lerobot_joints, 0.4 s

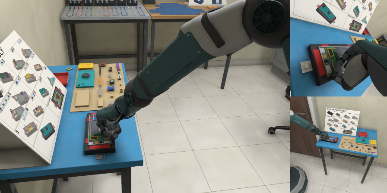R joints -58 47 92 4 0, 395 557 22, 1 1 -100, 53 84 1, 0, tips 18 41 105, 19 51 106, 7 44 70. Torso joints 600. Base. Camera -170 349 542, 84 14 -53, 18 -98 3
{"j1.pos": -57.6, "j2.pos": 46.7, "j3.pos": 91.9, "j4.pos": 3.9, "j5.pos": 0.0, "grip.pos": 0, "thumb_x.pos": 17.7, "thumb_y.pos": 40.8, "thumb_z.pos": 105.0, "index_x.pos": 19.5, "index_y.pos": 51.0, "index_z.pos": 105.9, "middle_x.pos": 6.7, "middle_y.pos": 43.9, "middle_z.pos": 69.6, "t1.pos": 599.8, "forward.pos": 0.0, "left.pos": 0.0, "turn_left.pos": 0.0}

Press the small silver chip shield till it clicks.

{"j1.pos": -57.6, "j2.pos": 45.7, "j3.pos": 91.9, "j4.pos": 5.8, "j5.pos": -0.2, "grip.pos": 0, "thumb_x.pos": 19.5, "thumb_y.pos": 53.2, "thumb_z.pos": 97.7, "index_x.pos": 22.3, "index_y.pos": 38.8, "index_z.pos": 99.8, "middle_x.pos": 6.7, "middle_y.pos": 44.0, "middle_z.pos": 65.7, "t1.pos": 599.3, "forward.pos": -0.3, "left.pos": 0.0, "turn_left.pos": 0.0}
